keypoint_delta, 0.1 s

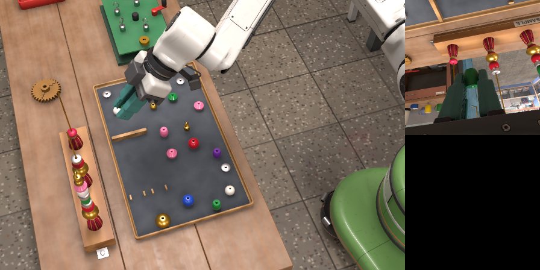R -164 904 684, -61 77 -20, 31 0 -95, 19. Base. Camera 1095, 0 83 56, 100 0 0

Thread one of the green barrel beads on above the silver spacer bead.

R473466469502501495499501504 B500500500
